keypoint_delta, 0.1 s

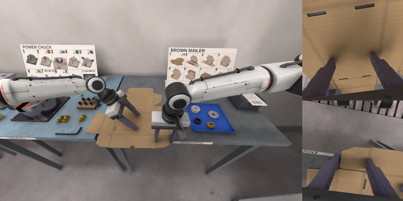R 59 441 215, -5 100 0, -100 -5 1, 61. L -78 436 313, 50 86 -1, 1 0 100, 79. Base. Head -5 43. Camera 455, 0 68 73, 100 0 0

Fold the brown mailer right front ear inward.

R494499500494500500503500500 L500509500498501503498499494 B500500500
